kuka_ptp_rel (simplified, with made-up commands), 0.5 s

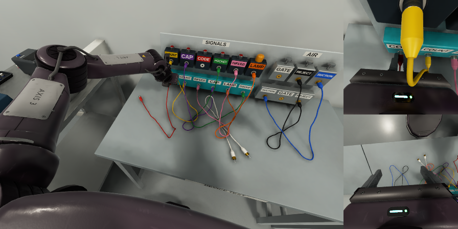R joints 12 146 5 111 -85 58 110, 344 -384 381, 0 0 -100, 0 100 0, 110. L joints 92 26 -115 65 -38 -15 -51, 754 182 59, 64 -1 -76, -1 -100 0, 13. Torso joints 739. Base. Head 14 52. Camera 130 17 583, 59 15 -79, 24 -97 0

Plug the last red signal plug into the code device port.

R: PTP_REL {A1 -0.25, A2 0.02, A3 0.08, A4 -0.13, A5 0.09, A6 -0.02, A7 0.07}
L: PTP_REL {A1 0.64, A2 0.79, A3 0.19, A4 1.43, A5 -0.62, A6 -0.35, A7 0.30}
L: GRIP(22.5)
SET_base({forward -0.7, left 0.0, turn_left 0.05})
